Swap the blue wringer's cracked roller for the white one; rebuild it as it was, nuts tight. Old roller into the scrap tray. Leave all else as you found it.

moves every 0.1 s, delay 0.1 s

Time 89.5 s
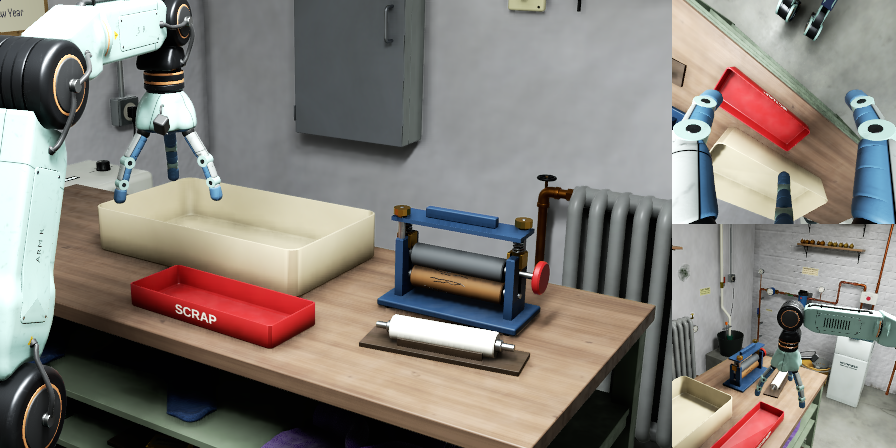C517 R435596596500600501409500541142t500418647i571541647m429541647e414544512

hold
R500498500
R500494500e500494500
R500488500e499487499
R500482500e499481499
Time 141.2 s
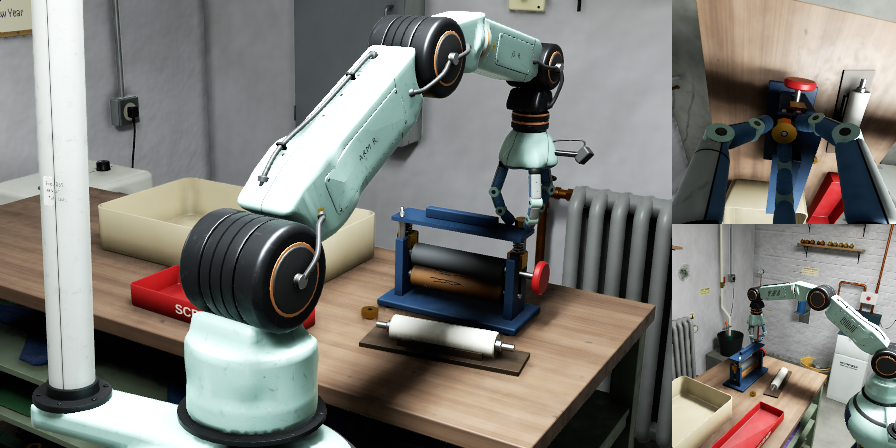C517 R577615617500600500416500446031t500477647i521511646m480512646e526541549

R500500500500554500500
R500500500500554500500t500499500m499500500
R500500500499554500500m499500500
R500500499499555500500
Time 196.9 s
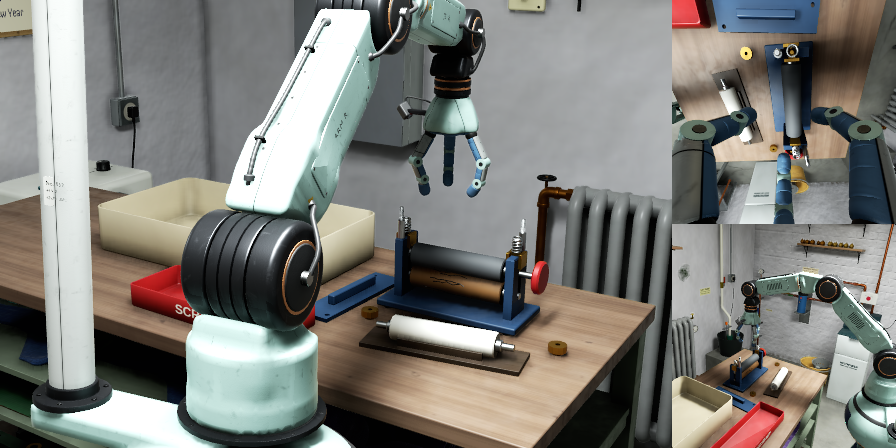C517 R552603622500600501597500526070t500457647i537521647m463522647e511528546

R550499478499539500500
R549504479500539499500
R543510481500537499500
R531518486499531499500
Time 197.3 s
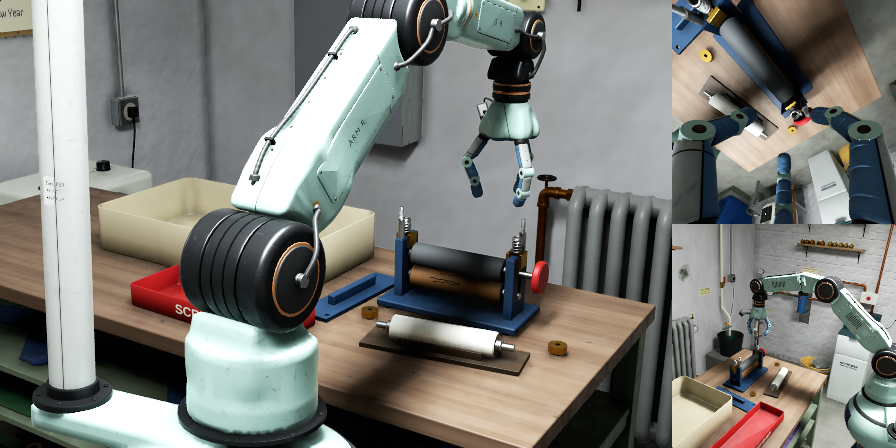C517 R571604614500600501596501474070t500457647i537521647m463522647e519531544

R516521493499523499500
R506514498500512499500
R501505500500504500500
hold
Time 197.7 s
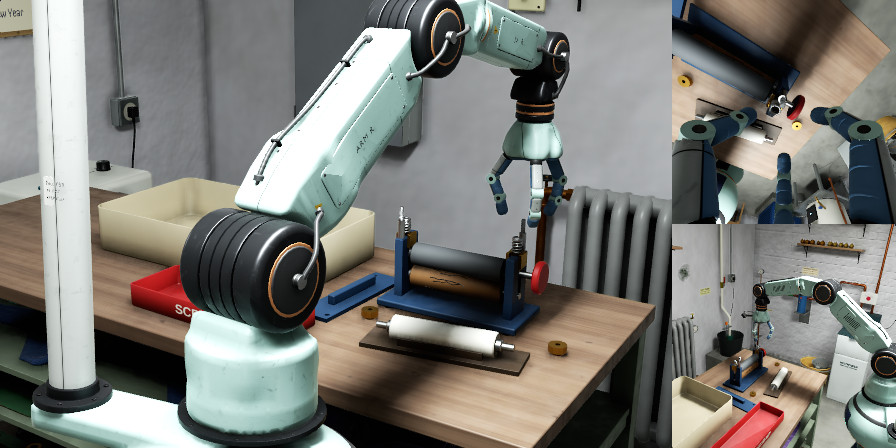C517 R578610611500600500585500447070t500457647i537521647m463522647e524534544

hold
hold
hold
R499509500
R499518500
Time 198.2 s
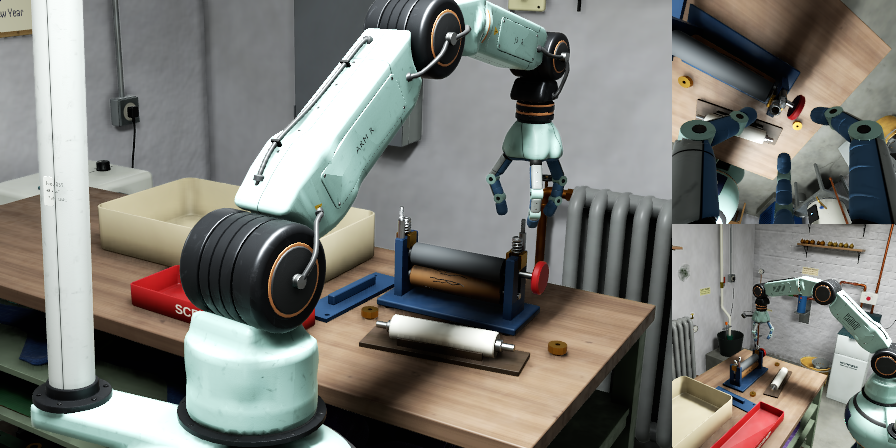C517 R577611611500600500585500447070t500457647i537521647m463522647e524535544

R500523500
R500525500
R500526499
R500524500
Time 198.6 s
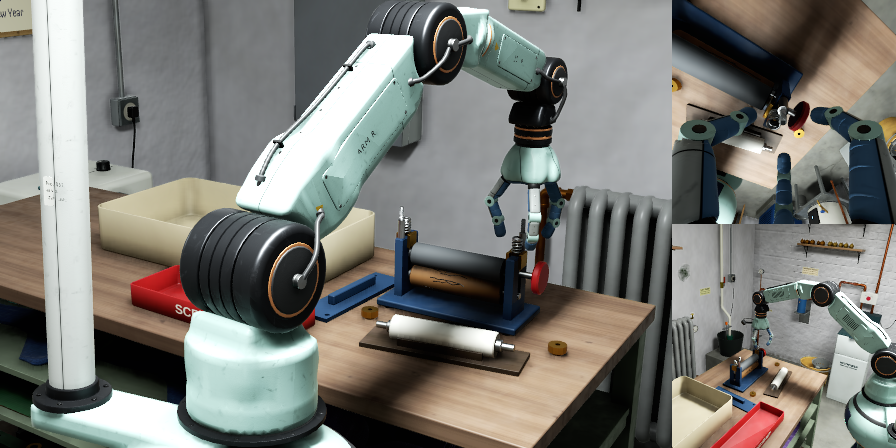C517 R577621611500600500585500447070t500457647i537521647m463522647e525537545

R500519500
R500513500
R500507500
hold
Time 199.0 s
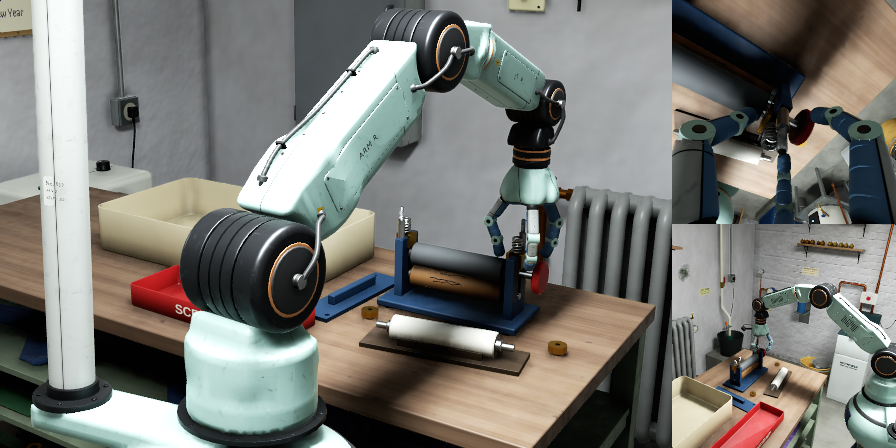C517 R577629611500600500585500447070t500457647i537521647m463522647e526539547

R500500500
hold
Rt500506500i491495500m508495500
Ri488493503m512493503
Rt500505500i488493503
Ri487492501m513493502
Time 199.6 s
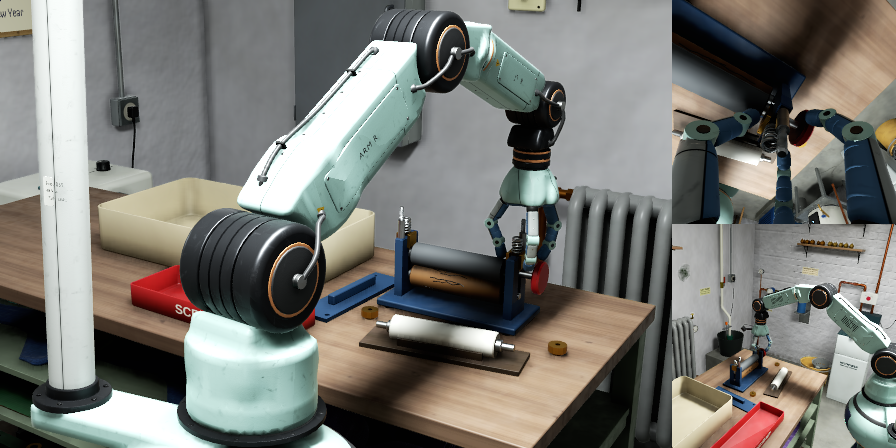C517 R577629611500600500585500447056t500462647i530517649m470518648e526539547

Ri483491498m516491499
Ri485492497m516491497
hold
hold
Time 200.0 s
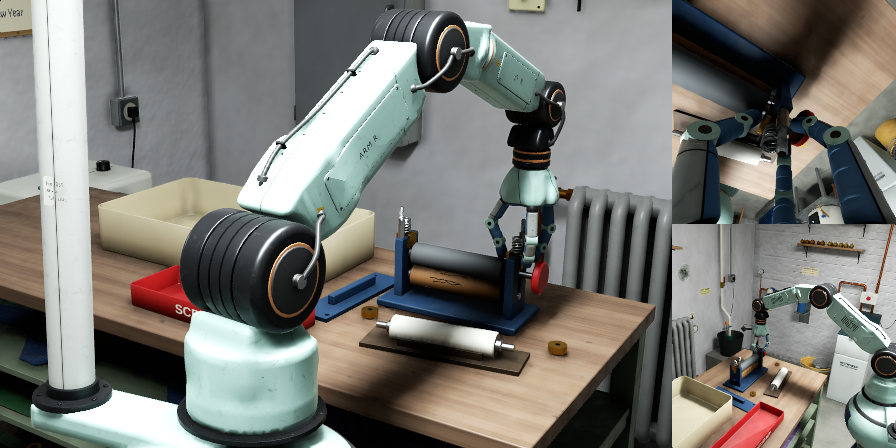C517 R577629611500600500585500447030t500462647i513508648m486508648e526539547

hold
hold
Rt500505500i495497500m505497500
hold
Rt500505500i495497500
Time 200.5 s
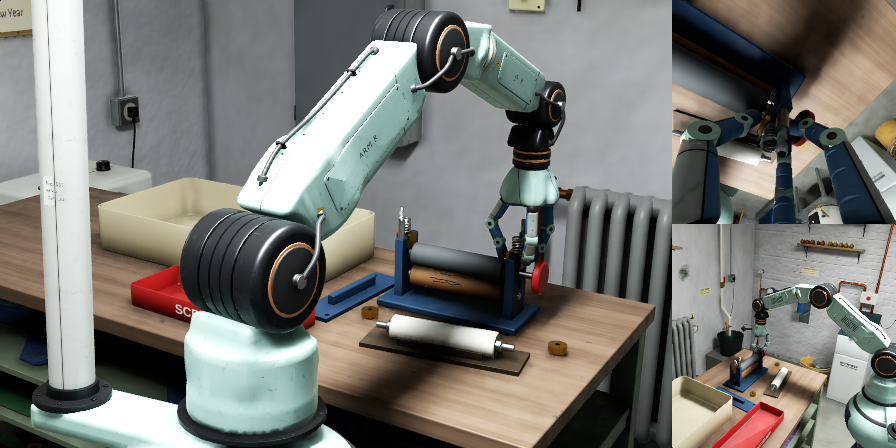C517 R577629611500600500585500447024t500463647i510506647m490506647e526539547

Rt500502500i498498499m502498499
Rt500508498i491493494m509493494
Rt500515495i484489488m517489488
Rt500520492i479486483m521486483
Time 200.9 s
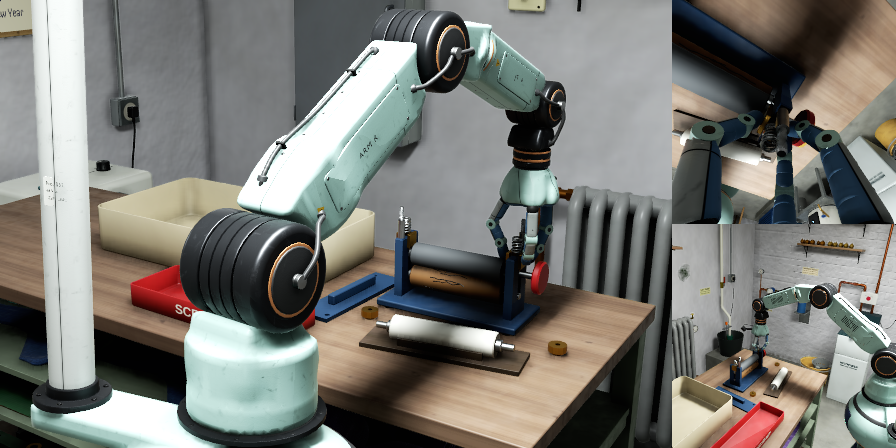C517 R577629611500600500585500447018t500466647i506505647m493505647e526539547

Ri481487485m519487485
Rt500519493i479487484m520487484
Rm520487485
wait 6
R500490500
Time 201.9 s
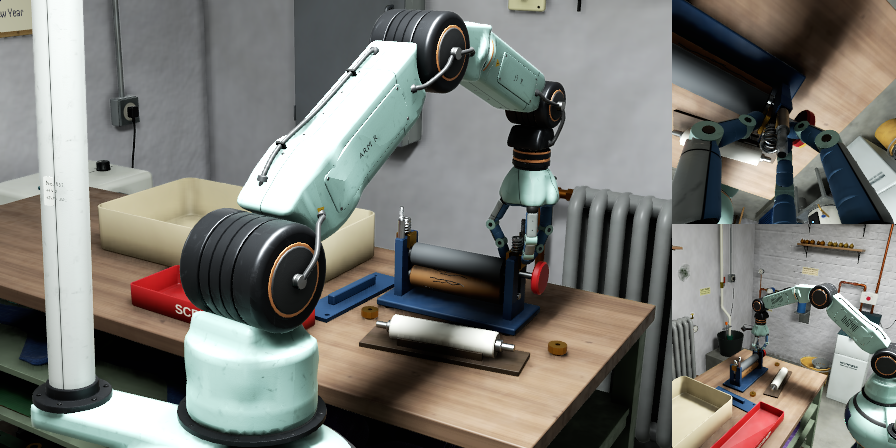C517 R577629611500600500585500447015t500467646i505504646m494504646e526540547

R500480501
R500475500
R500471500
R500462500
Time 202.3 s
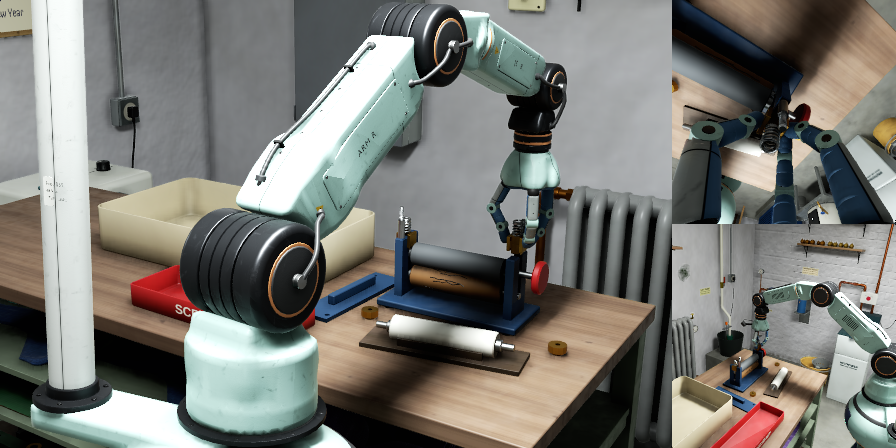C517 R577620611500600500585500447015t500467646i505504646m494504646e526537546

R503459499
R515478490
R528507480500500500500
R535525476
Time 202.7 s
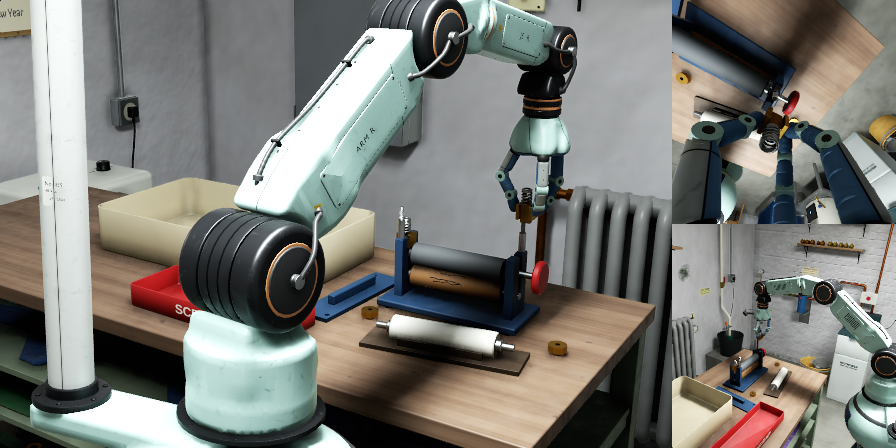C517 R582609608500600500585500447015t500467646i505504646m494504646e526535543

R535532475
R533535477
R530538479
R526543482
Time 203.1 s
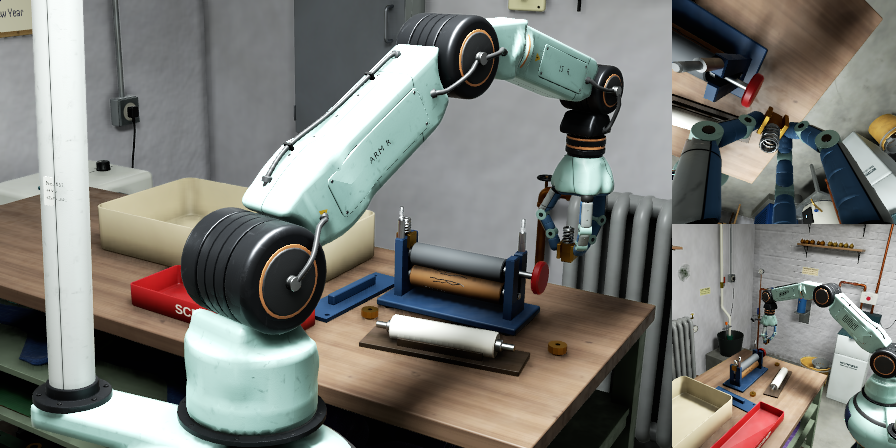C517 R597623598500600500585500447015t500467646i505504646m494504646e534540540

R520546486
R512544491
R505540495
R501529498
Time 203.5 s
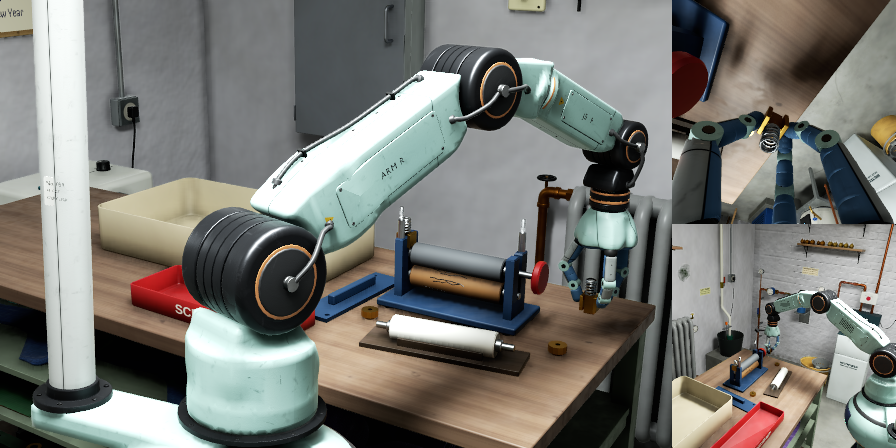C517 R605643592500600500585500447015t500467646i505504646m494504646e542550540

R500519500
R500509500
hold
hold
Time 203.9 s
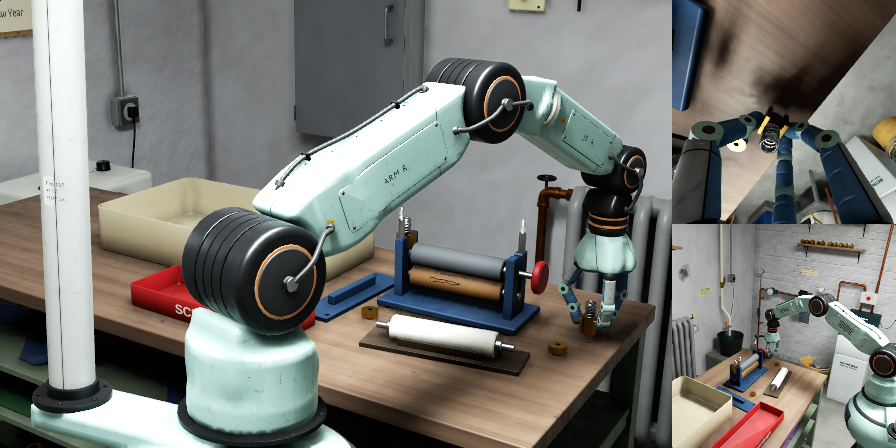C517 R605650592500600500585500447015t500467646i505504646m494504646e543554541

hold
R500501500500500501500
R500503500
R500504500500500502500
R500504500501500502500
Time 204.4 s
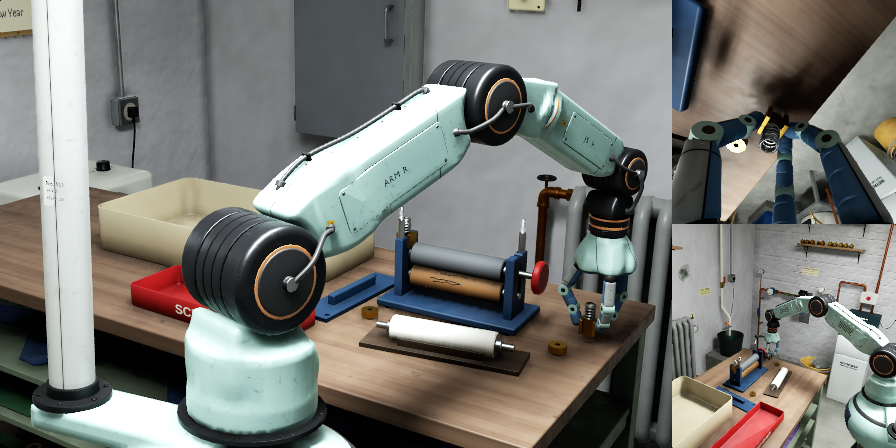C517 R605651592499600500585501447015t500467646i505504646m494504646e544555541

R501505500
R501504500500500501500
R500504500
R500505500
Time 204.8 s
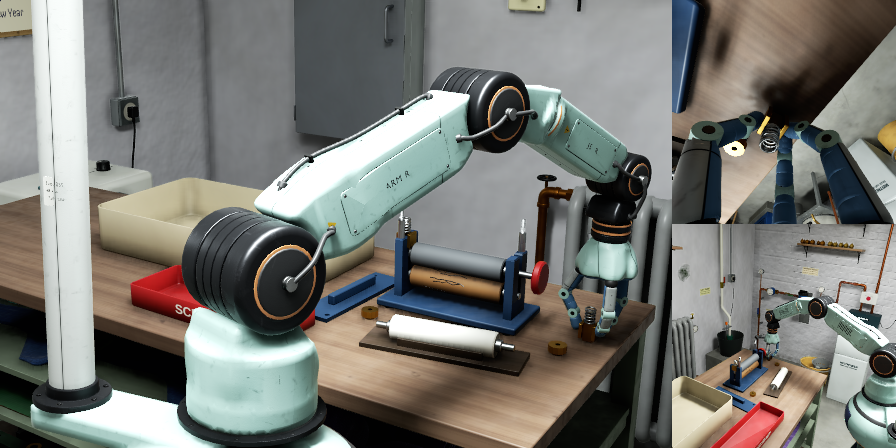C517 R605653592497600500585503447015t500467646i505504646m494504646e545557541

R500504500
R500499500
hold
R500500500
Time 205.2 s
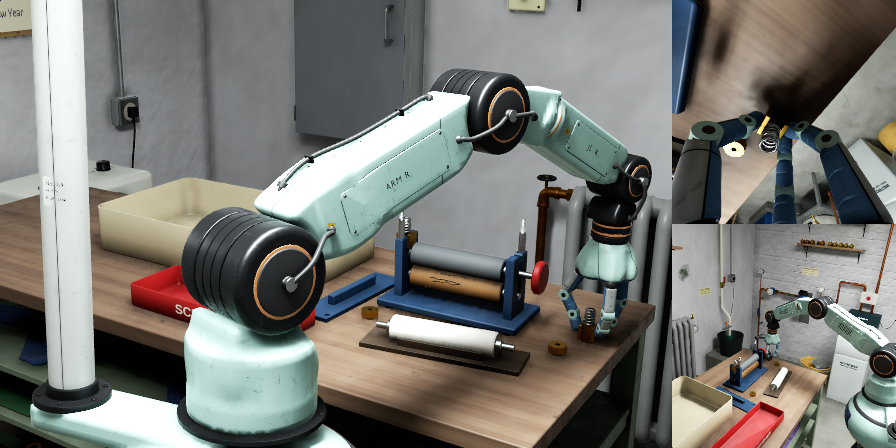C517 R605653592497600500585503447015t500467646i505504646m494504646e545558541

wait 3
Rt500511497i488492492m512493492
R501500500t500501500i499499500m501499500
Rt500498500i502501500m498501500
R500497499t500496500i503502500m497502500
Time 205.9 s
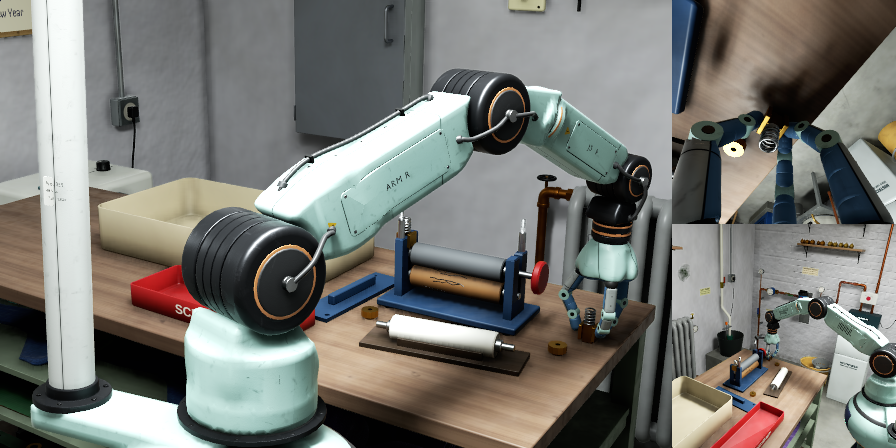C517 R605653592497600500585503447018t500465647i506505647m494505647e545558541

R500488500t500492499i512506499m489506499
R500475501500499500500t500478499i529516500m472516500
R499461501500493500500t500483500m473515501
R499451500500486500500t500492500i521511500
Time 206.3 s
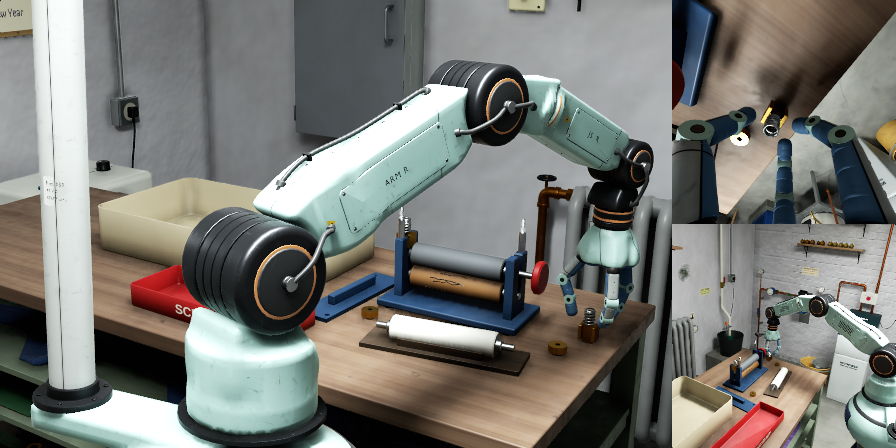C517 R605643592497600500587503451062t500447646i527517647m473517647e543553540

R500446501500474500500t500504501m490505500
R498446502500463500500t500509500
R491450507500460500500t500510500
R482453512500459500500
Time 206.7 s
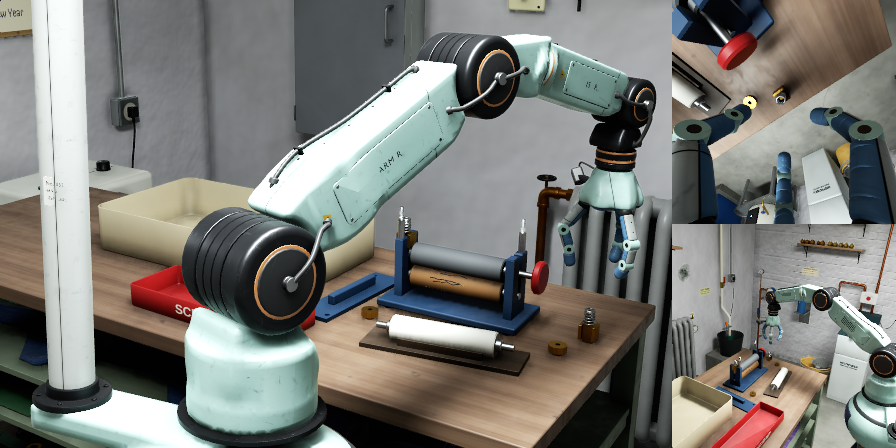C517 R604622593498600499600502491072t500452647i536521646m464521647e541546538

R470465519500459500500
R461476525500458500500
R456487529500459500500
R455493530500459500500
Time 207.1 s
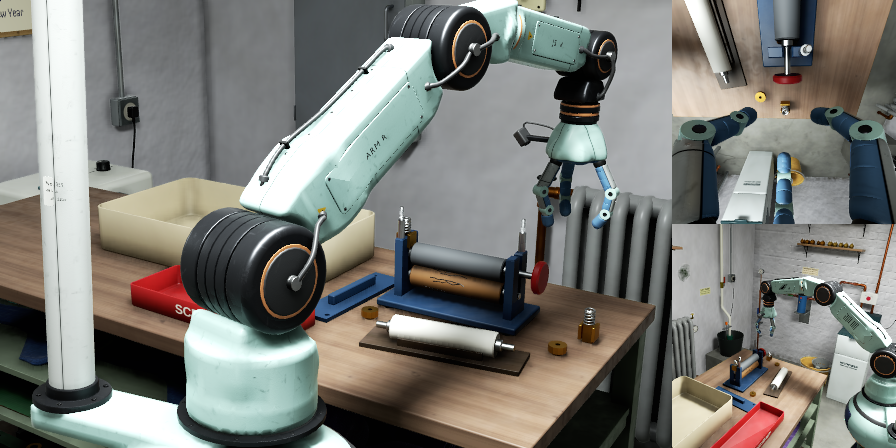C517 R590608602499600498585501552069t500457647i537521646m463522647e532538540

R454496530500459501500
R453496530501458501500
R455495529501459501500
R455494529500459501500
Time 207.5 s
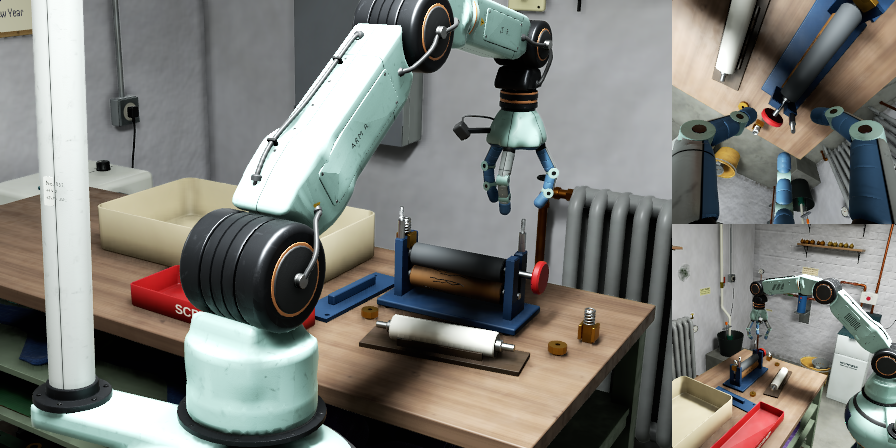C517 R569606615500600499538501593069t500457647i537521646m463522647e521533545

R454496530500459501500
R454496530501459501500
R454495530501458501500
R454496529501458501500
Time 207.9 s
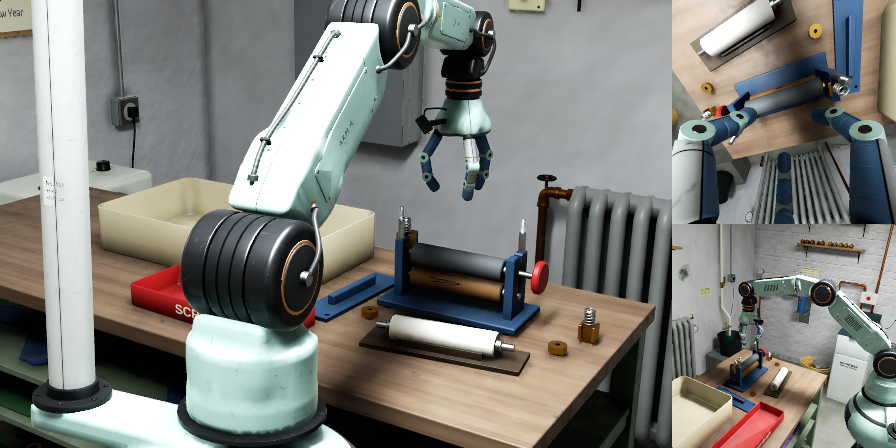C517 R546603630500600499468501595069t500457647i537521646m463522647e510533552

R455501529500459501500
R460508527500462501500
R472517519501468501500
R485520509501477500500
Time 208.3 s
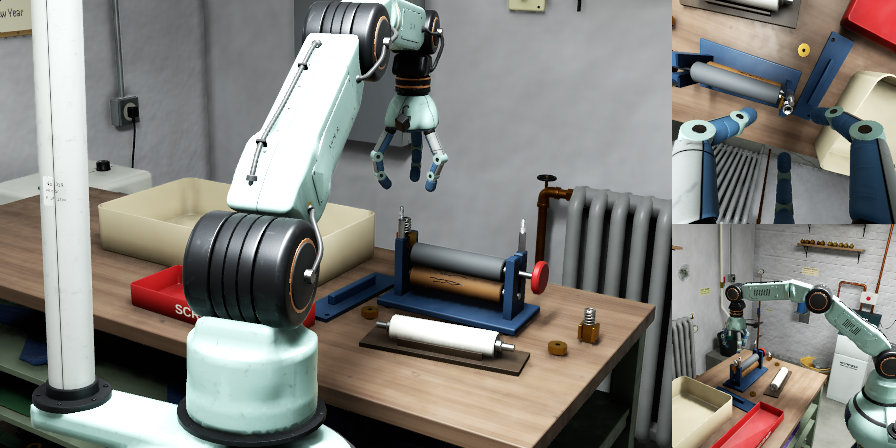C517 R530606640500600499425500566069t500457647i537521646m463522647e504538558

R495513503500488500500
R499505500
hold
R500500500501500500500
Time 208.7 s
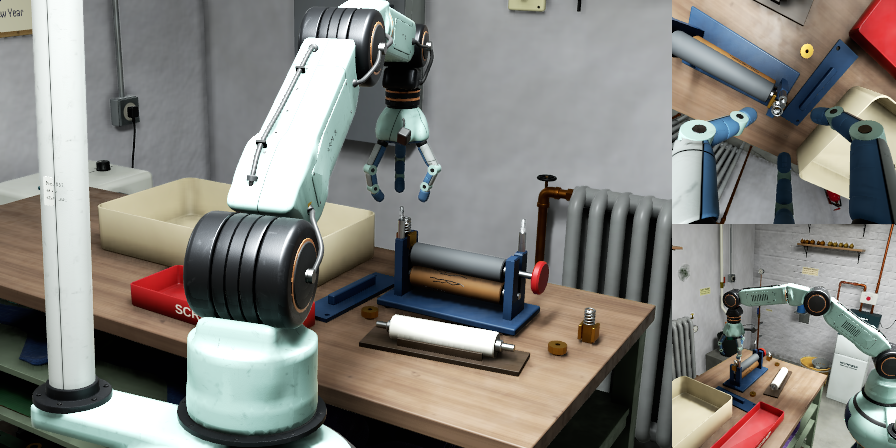C517 R528610642500600499415500553069t500457647i537521646m463522647e502540560

hold
hold
R501508500
R501518500
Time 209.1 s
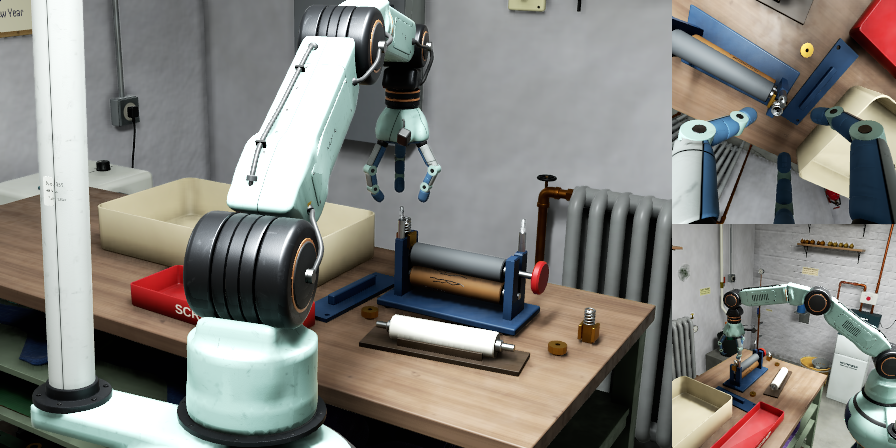C517 R528611642500600500415500552069t500457647i537521646m463522647e502539559

R500524500
R500525499
R500526499
R500524500500500500500
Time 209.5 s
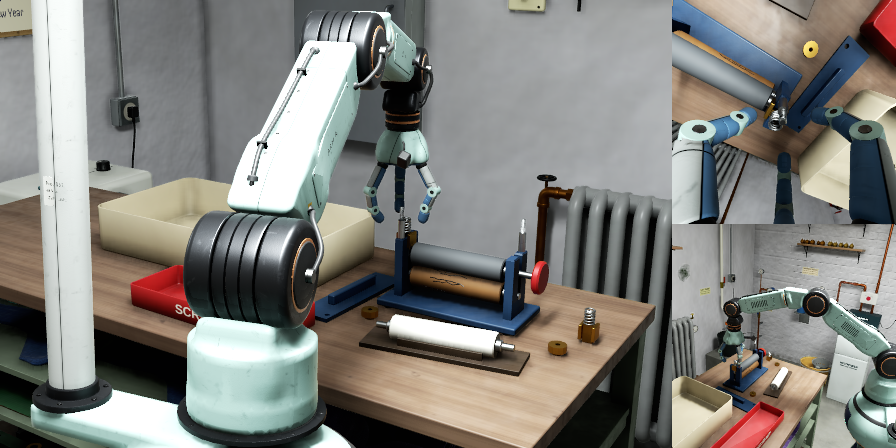C517 R528623642500600500415500552069t500457647i537521646m463522647e503542561

R500519500
R500513500
R500507500
hold
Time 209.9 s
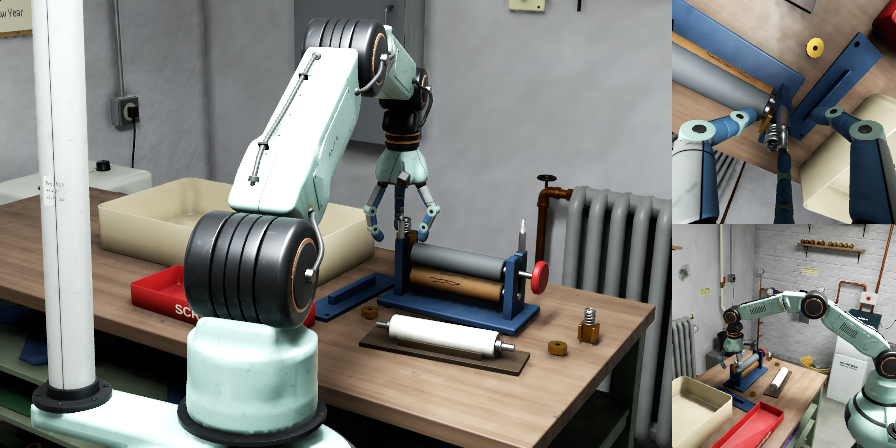C517 R528629642500600500415500552069t500457647i537521646m463522647e503544562

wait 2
Rt500505500i495497502m506496501
Ri496497502m504497502
Ri496497502m504497502
Ri496497502m504497502
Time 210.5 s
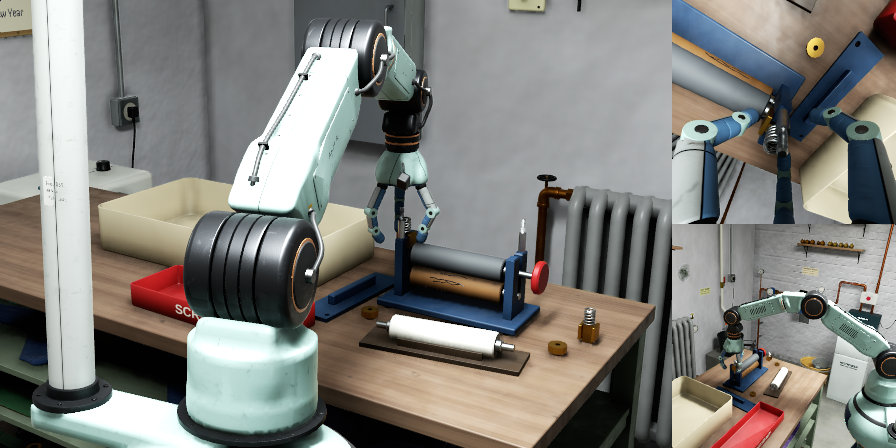C517 R528629642500600500415500552063t500460647i534520648m466520648e503544562

Ri495498502m505497502
Ri495498501m506497501
Ri493497500m507496500
Ri493496500m508496499
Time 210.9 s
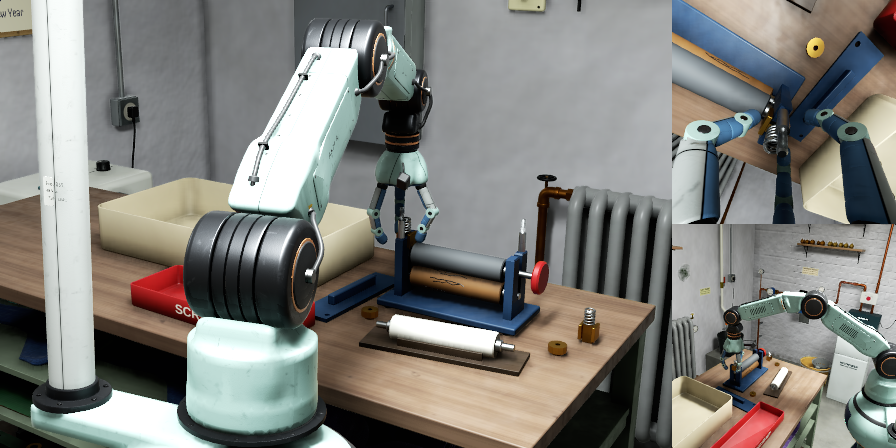C517 R528629642500600500415500552055t500462647i530517650m471517650e503544562

Ri493496500m508495499
Ri493495499m508496499
Ri492495498m508496498
Ri492495498m508496498
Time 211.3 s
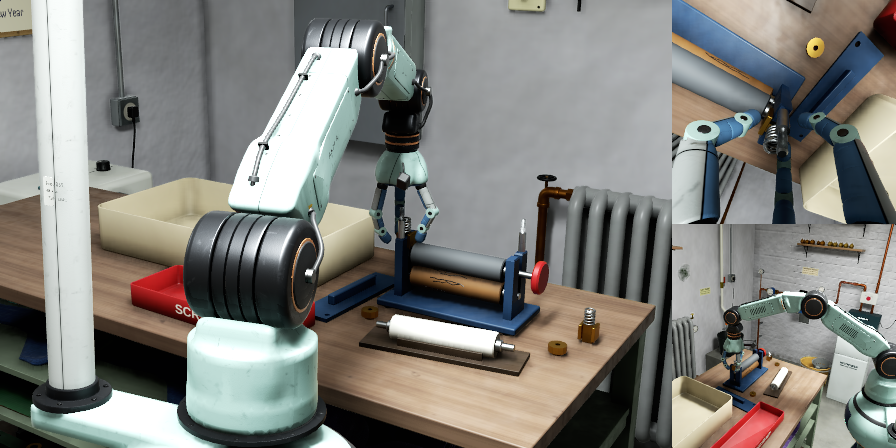C517 R528629642500600500415500552042t500462647i522513650m479512649e503544562

Rt500505500i490494498m510494498
Ri492495498
Rt500505500i493496499m507496499
Rt500501500i494496499m502499499
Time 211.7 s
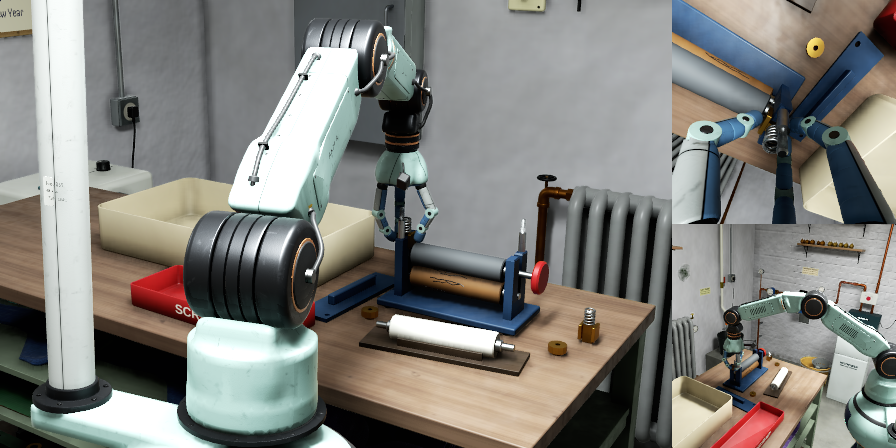C517 R528629642500600500415500552024t500465647i511507647m489507648e503544562

Ri494497499
Ri494496499
Rt500506498i494496496m506495496
Rt500513496i488491491m514491491
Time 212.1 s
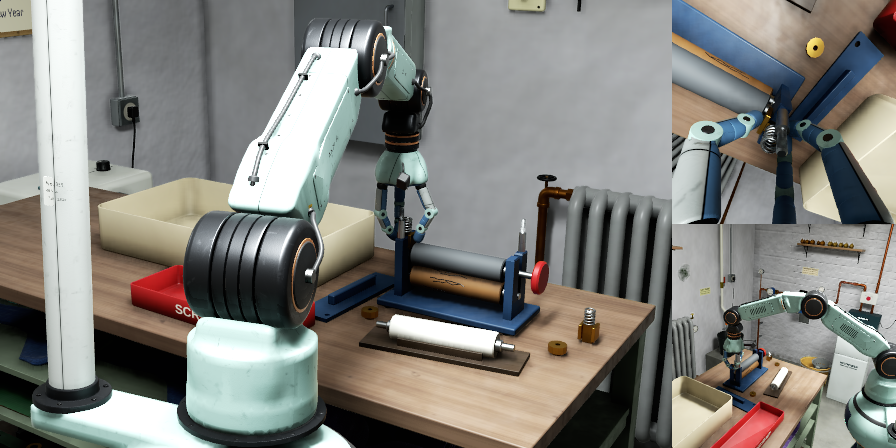C517 R528629642500600500415500552021t500465647i507506648m491506647e503544562

Rt500519494i482487485m521487486
Rt500520493i481487484m521487485
hold
Ri481488485m519488486
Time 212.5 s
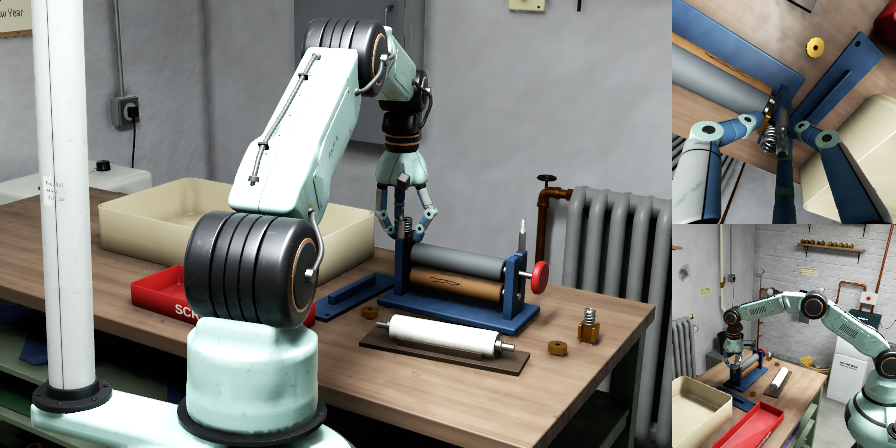C517 R528629642500600500415500552016t500467646i505505646m494505645e503544562

hold
hold
R500490500
R500481500
R500476500
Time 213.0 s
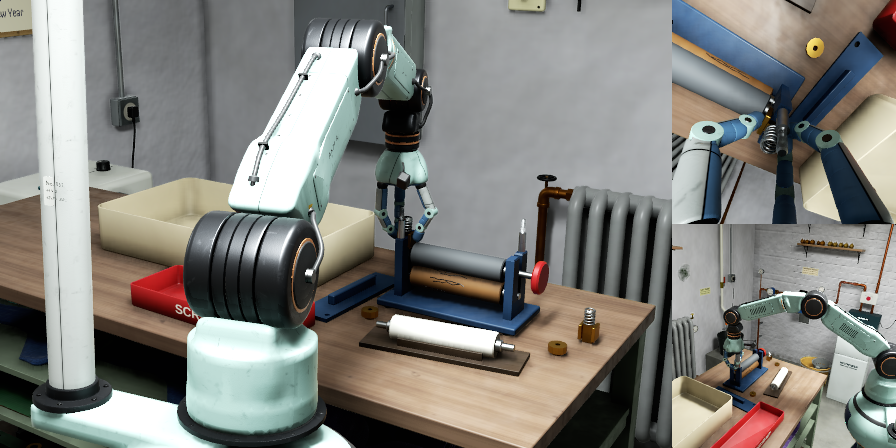C517 R528628642500600500415500553016t500467646i505505646m494505645e503543562

R500474500
R500466501
R499459499
R494461490
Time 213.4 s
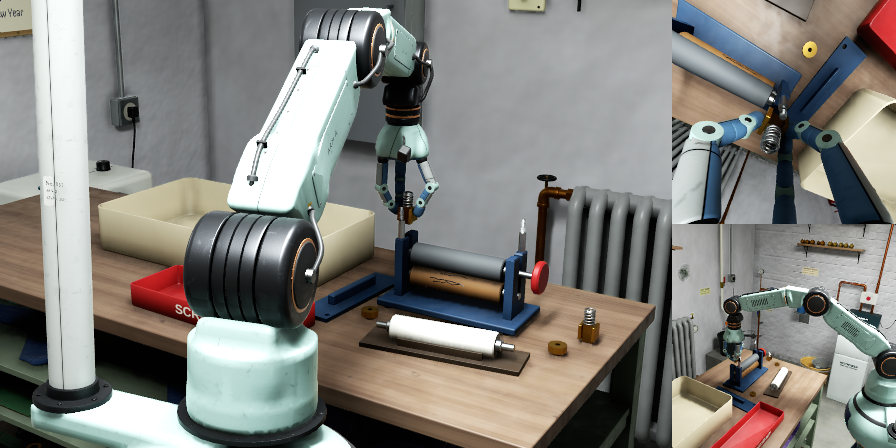C517 R528615642500600500415500553016t500467646i505505646m494505645e502540560

R488470481
R481492471
R477514464
R476524462
